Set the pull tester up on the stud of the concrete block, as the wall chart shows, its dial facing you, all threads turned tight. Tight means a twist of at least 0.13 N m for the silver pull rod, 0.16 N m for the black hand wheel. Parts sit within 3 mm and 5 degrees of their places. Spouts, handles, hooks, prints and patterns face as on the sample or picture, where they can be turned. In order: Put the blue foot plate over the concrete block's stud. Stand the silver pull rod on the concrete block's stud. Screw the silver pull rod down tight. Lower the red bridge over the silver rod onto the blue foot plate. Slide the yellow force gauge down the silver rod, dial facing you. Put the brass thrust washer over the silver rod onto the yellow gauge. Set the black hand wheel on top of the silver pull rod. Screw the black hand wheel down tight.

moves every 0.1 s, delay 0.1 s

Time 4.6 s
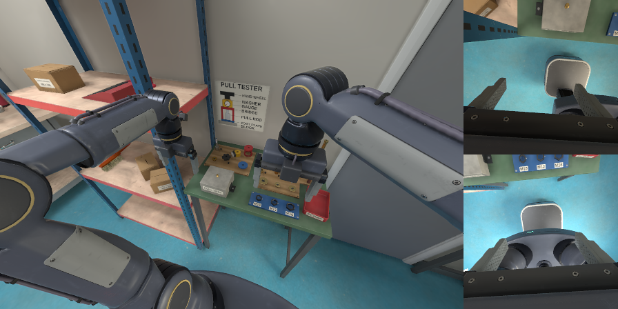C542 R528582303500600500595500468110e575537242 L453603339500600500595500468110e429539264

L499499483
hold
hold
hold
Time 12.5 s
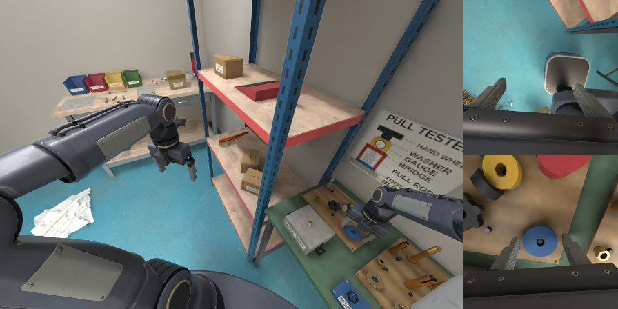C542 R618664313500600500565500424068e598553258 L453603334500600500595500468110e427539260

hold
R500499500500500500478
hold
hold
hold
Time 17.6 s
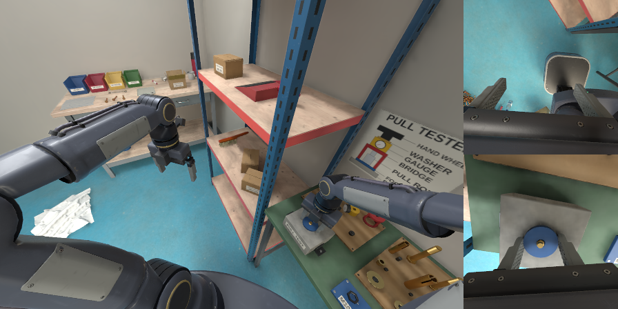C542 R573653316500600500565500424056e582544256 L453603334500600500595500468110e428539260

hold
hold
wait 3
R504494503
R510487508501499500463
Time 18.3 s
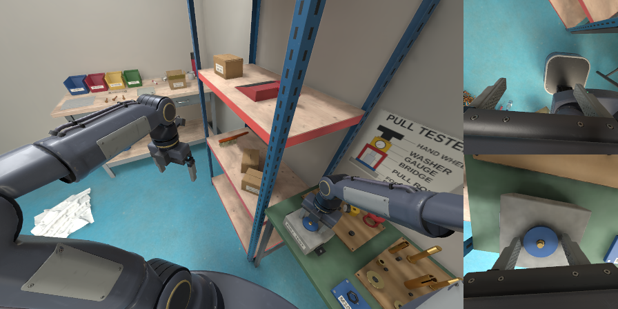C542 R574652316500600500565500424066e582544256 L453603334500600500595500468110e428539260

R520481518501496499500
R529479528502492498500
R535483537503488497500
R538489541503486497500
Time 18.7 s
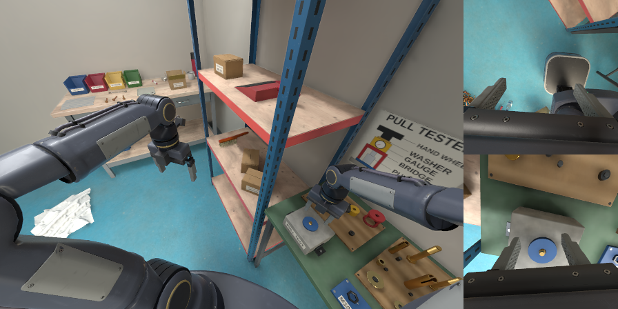C542 R583645325501600502571500429055e585545259 L453603334500600500595500468110e428539260

R540493543503485497500
R540495544504484497500
R538496543505484497500
R539496544505484497500
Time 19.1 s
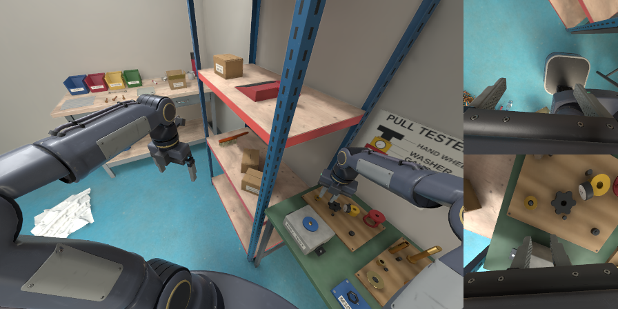C542 R599643343504600507584500446029e589553269 L453603334500600500595500468110e427539260

R537497541504485498500
R534497538504486498500
R528498530504489498500
R519498521503493499500
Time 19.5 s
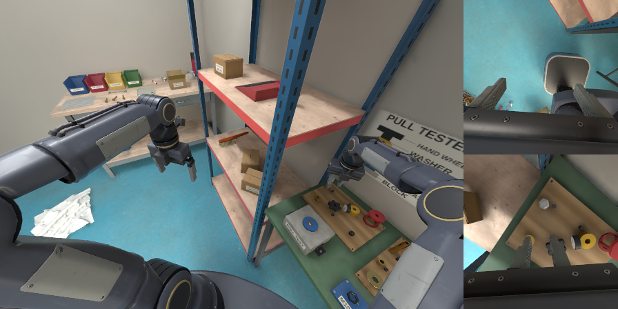C542 R615642361505599514594500467029e594564279 L453603334500600500595500468110e427539260

R509498510
R503498502501499500500
hold
R499499499
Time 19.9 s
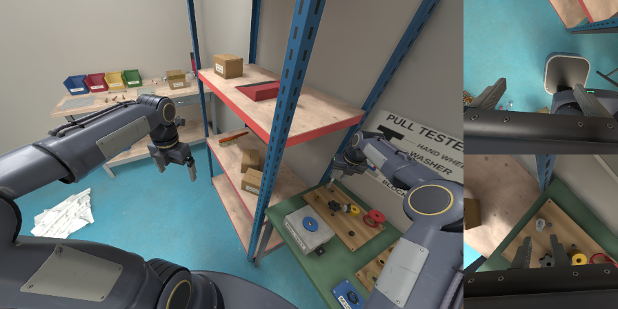C542 R617641364504599515595501470029e595566280 L453603334500600500595500468110e427539260

hold
hold
R499499499
R499499500
R499499500
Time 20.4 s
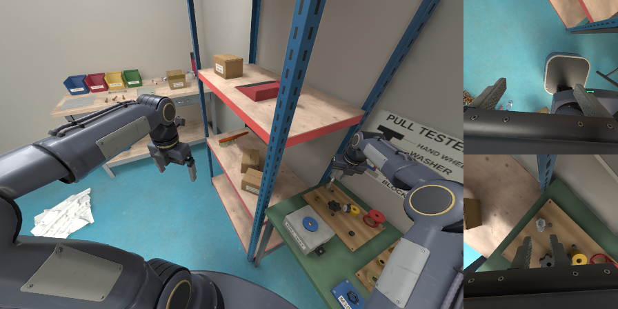C542 R617641364504599515595501469029e595566281 L453603334500600500595500468110e427539260

hold
hold
R501507501
R503516504
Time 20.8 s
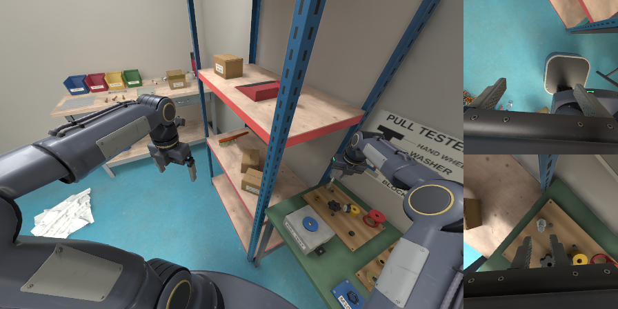C542 R617642364504599515595501469029e595567281 L453603334500600500595500468110e427539260

R504529506
R503537506
R502538505500500499500
R501533504
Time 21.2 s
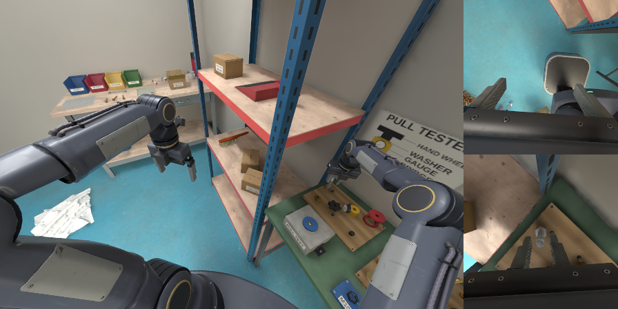C542 R618656367505599515595500469029e596573286 L453603334500600500595500468110e427539260

R501524503
R501514501
R500506500
hold
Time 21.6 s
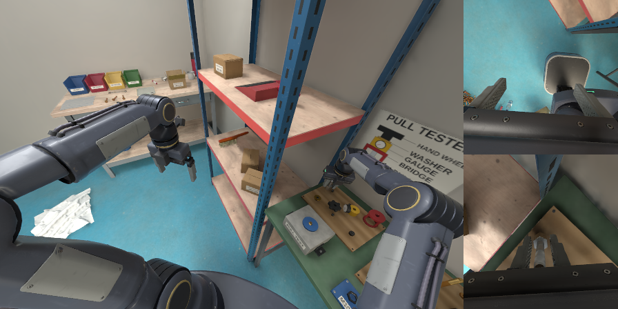C542 R618663368505599515595500469029e597577288 L453603334500600500595500468110e427539260

hold
R500498499500501500483
hold
R500499499500500500500
hold
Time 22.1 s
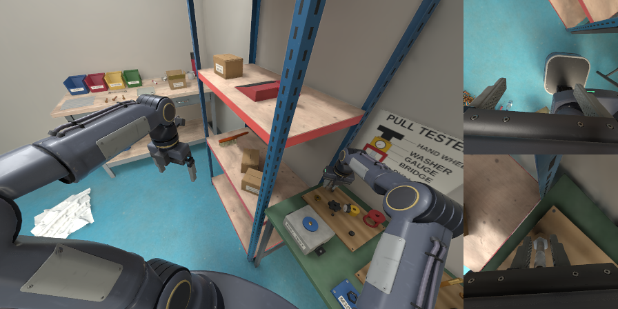C542 R618663368505599515595500469028e597577288 L453603334500600500595500468110e427539260

hold
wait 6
R501499499
hold
hold
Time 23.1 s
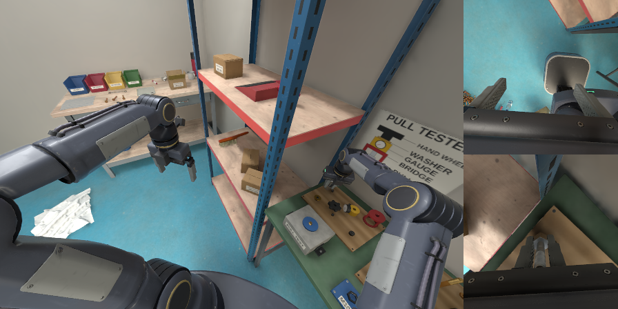C542 R619663368505599515595500469020e597577288 L453603334500600500595500468110e427539260

hold
R499492498
R498482497
R494469493
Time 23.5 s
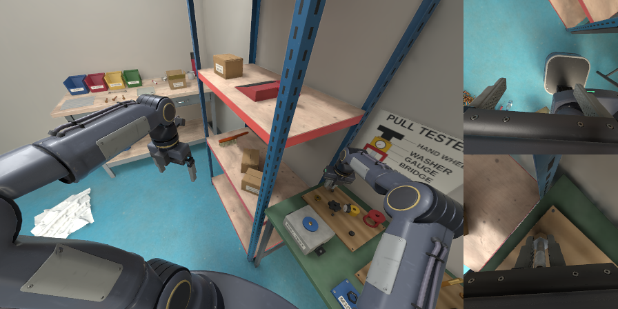C542 R618660368505599515595500469020e596576287 L453603334500600500595500468110e427539260

R489462487
R481460477
R474465469e494464469
R469475463
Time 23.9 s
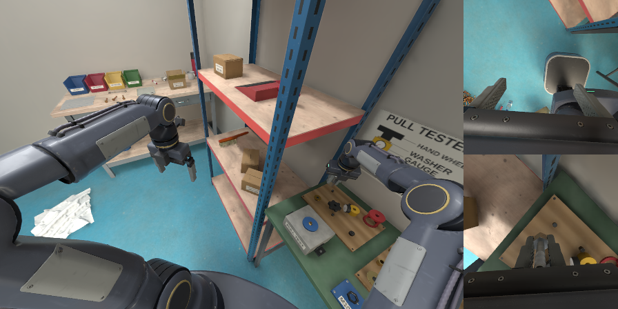C542 R611646360505599515595500469020e594563277 L453603334500600500595500468110e427539260

R466483461
R465491459
R465494458
R465497458
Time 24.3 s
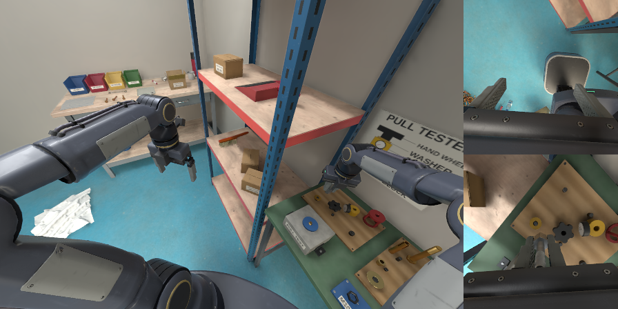C542 R597641343505599515595499469020e590550263 L453603334500600500595500468110e427539260

R464499459
R464500458
R464499458
R466500460
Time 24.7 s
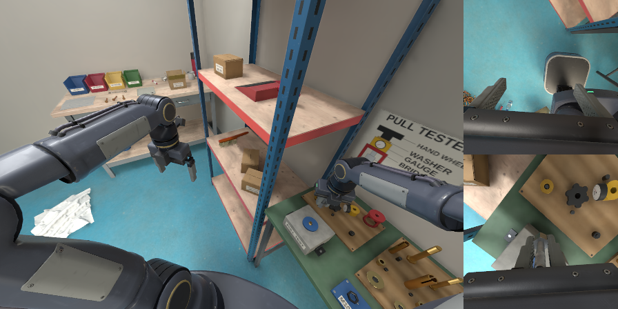C542 R583641327505599515595500469020e585543250 L453603334500600500595500468110e427539260

R470502465
R480506476
R488509486
R495507494
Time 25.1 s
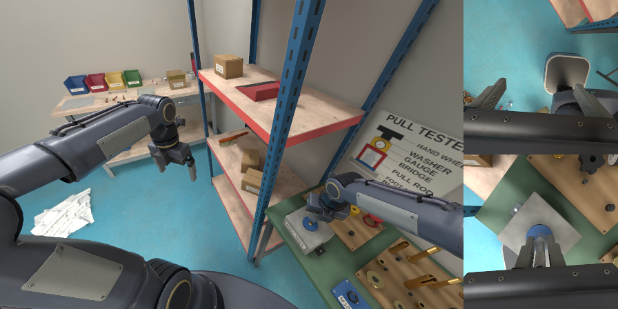C542 R574644316505599515595500469020e583540244 L453603334500600500595500468110e428539261

hold
hold
hold
R501502499
R500505499
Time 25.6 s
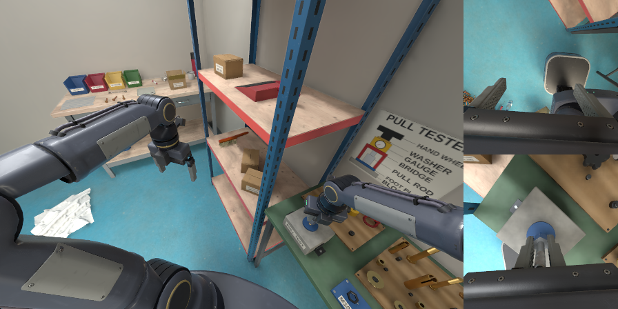C542 R573644316505599515595500469020e583541245 L453603334500600500595500468110e428539261

R500504498
hold
hold
R501499498500508500500
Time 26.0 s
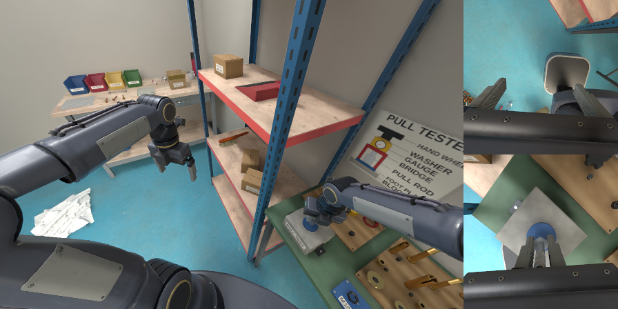C542 R573646316505599515595500469020e583541245 L453603334500600500595500468110e428539260

R501499498500516500500
R501499498500521500500
R501499498500522500500
R500499498500521500500
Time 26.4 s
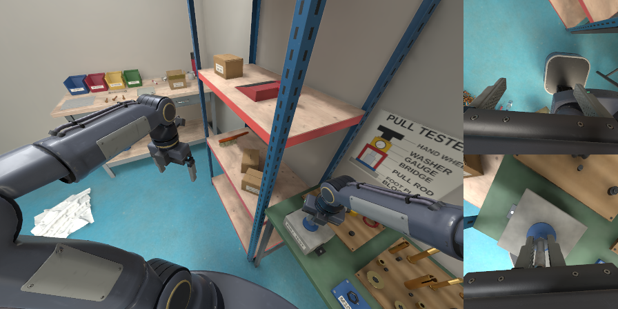C542 R573646316508599513584500446020e581540247 L453603334500600500595500468110e428539260

R500499498500521500500
R500499498500521500500
R500499498500521500500
R500499498500521500500
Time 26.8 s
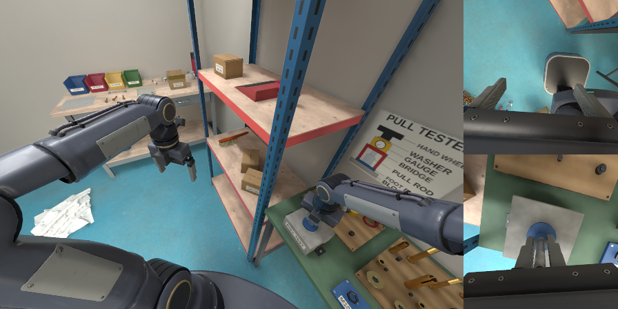C542 R573646316512599510565500424020e579540249 L453603334500600500595500468110e427539260

R500499498500521500500
R500499498500522500500
R500499498500521500500
R500499498500521500500
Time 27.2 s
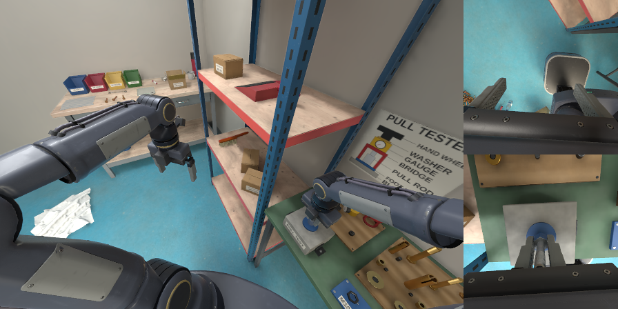C542 R573646316514599506539500408020e577540251 L453603334500600500595500468110e427539260

R500499498500520500500
R500498499500521500500
R500498499500521500500
R500498499500521500500
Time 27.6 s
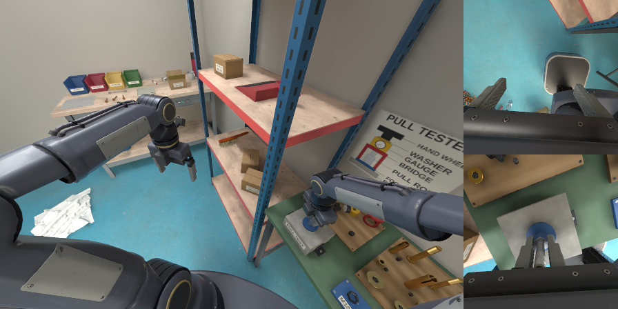C542 R574646316516599502511500401020e575540253 L453603334500600500595500468110e427539260

R500498499500519500500
R500498499500512500500
R500498499500505500500
hold
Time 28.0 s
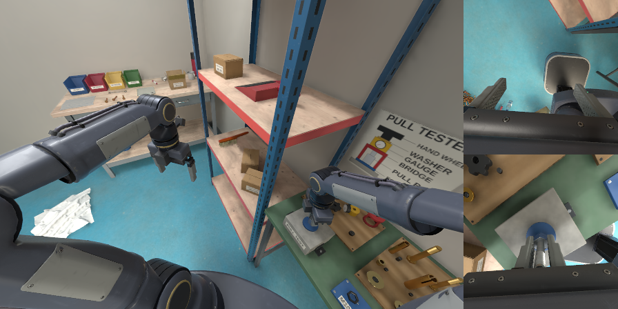C542 R574646316516599499492500400020e574540255 L453603334500600500595500468110e427539260

hold
hold
R500499498500500500510
hold
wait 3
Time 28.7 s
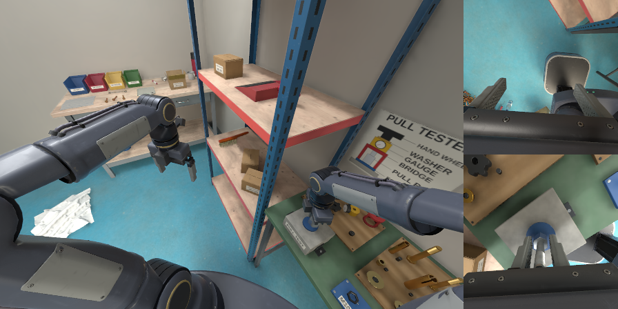C542 R574646315516599499492500400030e574540255 L453603334500600500595500468110e428539260

R500500499
R500500499500499501500
R500500500501494504500
R500500500501488508500
R500500500500484511500
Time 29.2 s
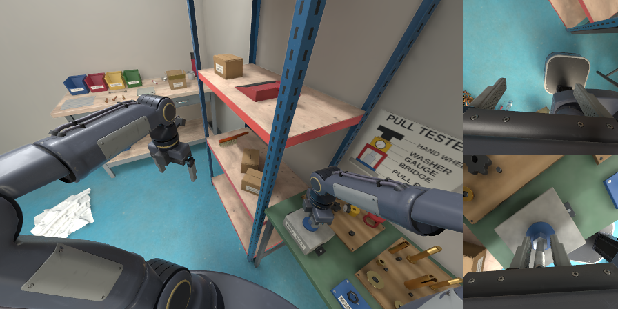C542 R574646316512599500497500400030e576540253 L453603334500600500595500468110e428539260

R501499499499485511500
R500499499500491507500
hold
R500499499500499500500
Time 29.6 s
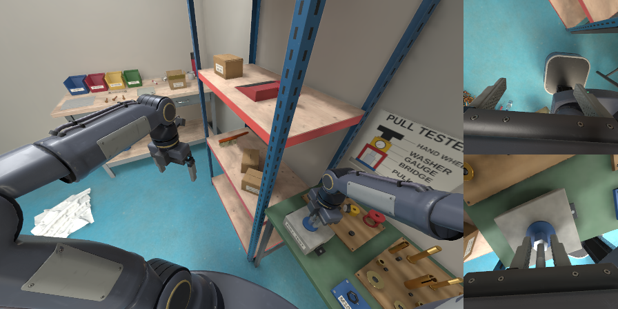C542 R573646316500600501514501401030e580541252 L453603334500600500595500468110e427539260

hold
hold
R500500499500478500500
R500500499500456500500
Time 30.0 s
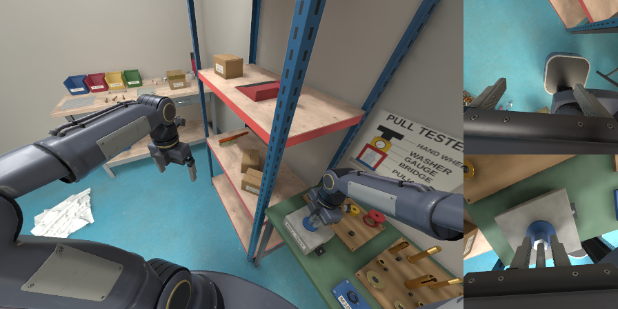C542 R574646316500600500517500401030e580541252 L453603334500600500595500468110e428539260

R500500499500446500500
R500499499500445500500
R500499499500444500500
R500499499500443500500
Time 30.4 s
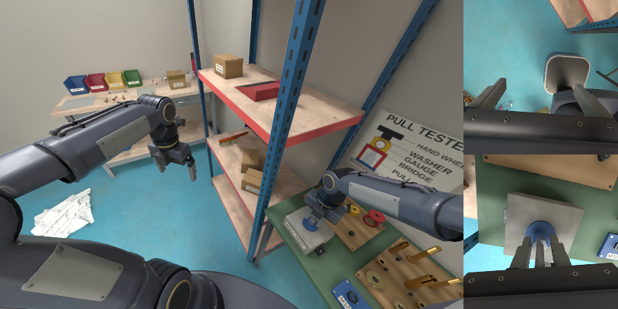C542 R574646316500600500580500440030e584543252 L453603334500600500595500468110e428539260

R500500499500444500500e512505499
R500500499500445500500
R500500499500445500500
R500499499501444500500
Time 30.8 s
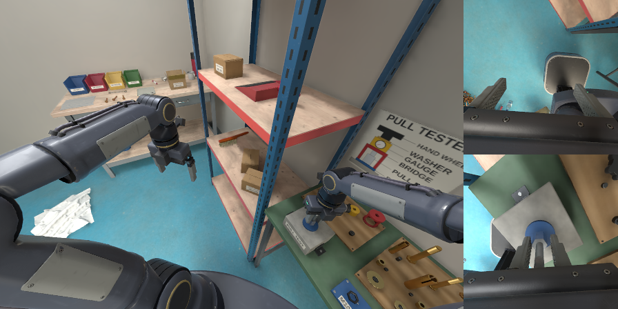C542 R574646316500600500599500516030e588544252 L453603334500600500595500468110e427539260

R499499499500445500500
R500499499500445500500
R500499499500444500500
R500499499501445500500
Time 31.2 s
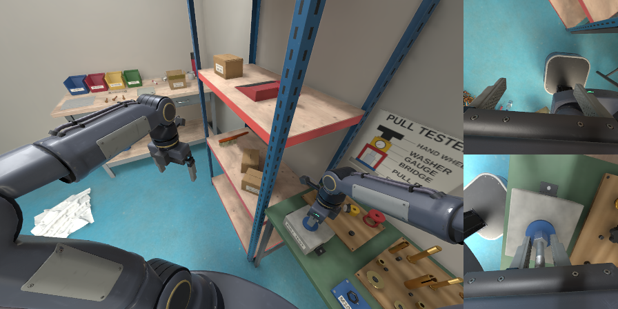C542 R574646316500600500559500581030e591546251 L453603334500600500595500468110e427539260

R500500499500444500500
R500500499500443500500
R500500499500443500500
R500499499501445500500
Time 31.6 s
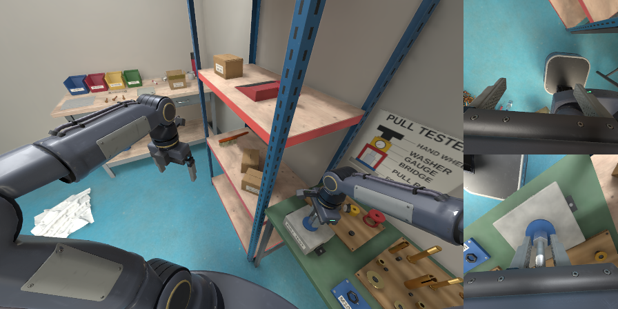C542 R574646316500600500483500599030e595548251 L453603334500600500595500468110e427539260

R500499499501444500500
R500499499500448500500
R500500499500466499500
hold
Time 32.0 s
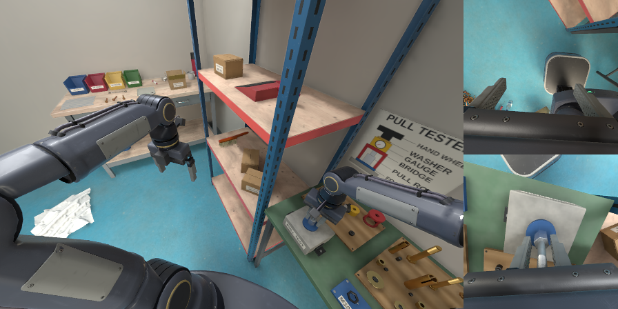C542 R574646316500600500421500561030e598550251 L453603334500600500595500468110e427539260

R499500499500498500500
R499499499500500500482
hold
hold
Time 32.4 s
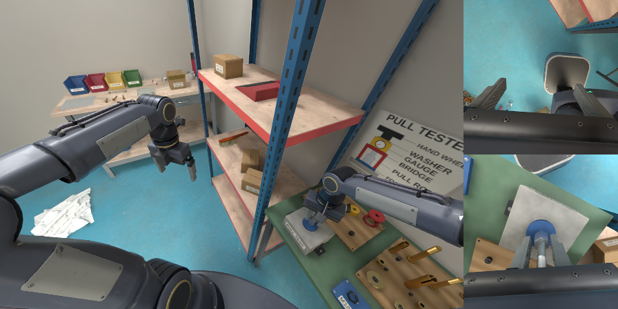C542 R573646316500600500418500557030e598550251 L453603334500600500595500468110e427539260

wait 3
R501500499500500500500
hold
hold
R501500499500523500500
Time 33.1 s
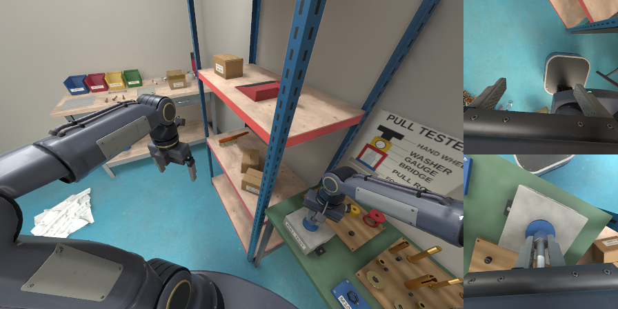C542 R573646316500600500418500557020e598550251 L453603334500600500595500468110e428539260

R501500499500547500500
R501500499500559500500e493495500
R501500499500559500500
R501500499500560500500
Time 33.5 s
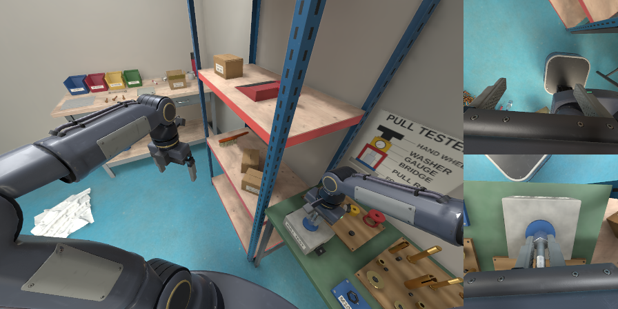C542 R573646316500600500476500597020e595548252 L453603334500600500595500468110e428539261

R501500499500560500500
R501500499500558500500
R501500499500560500500
R501500499501559500500
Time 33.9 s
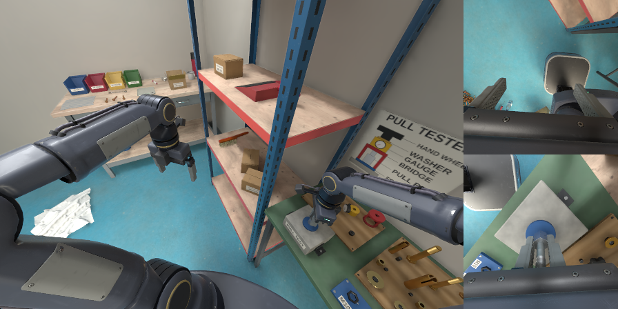C542 R573646316500600500555500583020e591546252 L453603334500600500595500468110e428539261

R501500499501560500500
R501500499500559500500
R501500500501560500500
R501500500501560500500
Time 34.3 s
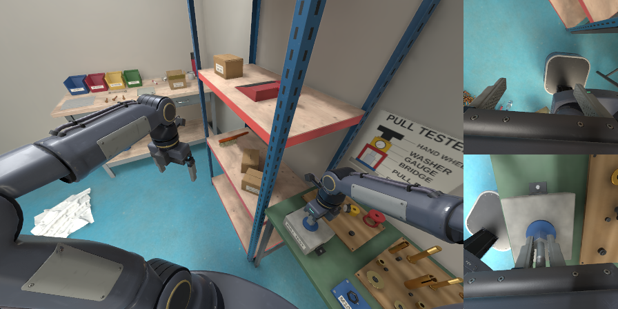C542 R573646316500600500599500513020e587544252 L453603334500600500595500468110e428539261

R501500500500556500500
R501500500501543500500
R502500500501529500500
R502500500500521500500
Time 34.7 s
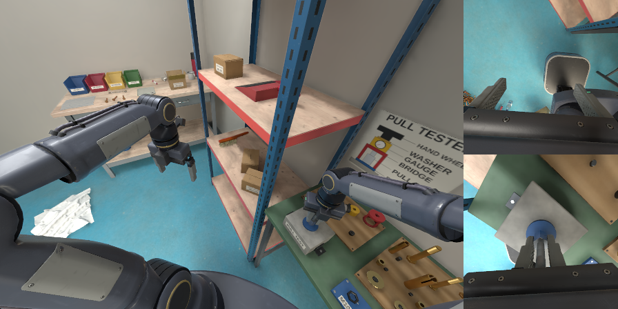C542 R573646316500600500588500452020e584543252 L453603334500600500595500468110e428539261

R502500500500520500500
R502500500501520500500
R502500500500522500500
R502500499500534500500
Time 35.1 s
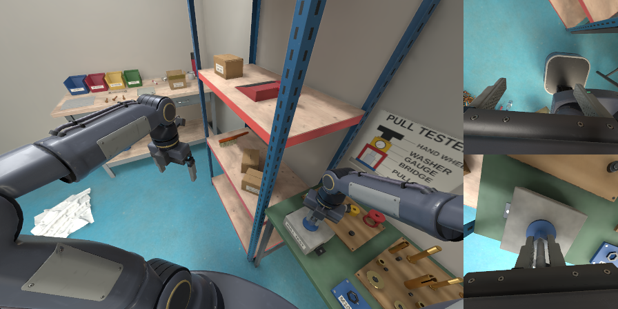C542 R573646316500600500573500432020e583542252 L453603334500600500595500468110e428539261

R502500499500549500500
R502500499500557500500
R502500499500555500510
R502500499500536499500
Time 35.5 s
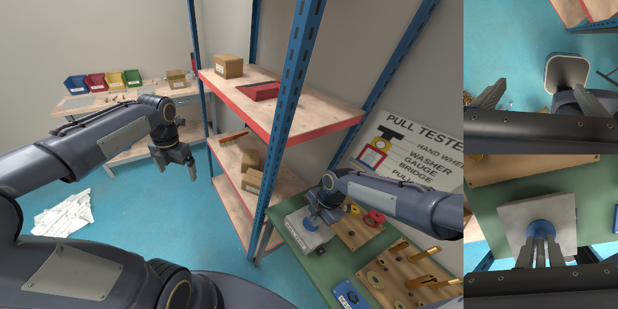C542 R573646316500600500514500401020e579541253 L453603334500600500595500468110e428539260

R502500499500515499500
hold
R500499499
hold
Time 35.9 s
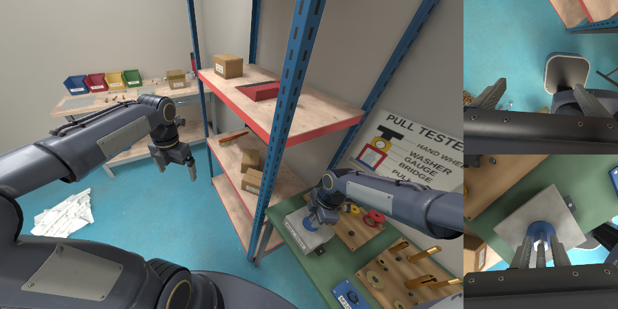C542 R574646316500600500492500400030e578541253 L453603334500600500595500468110e427539260

R500499499500496500500
R500499499500477500500
R500500499500455500500e512503498
R500500499500443500500
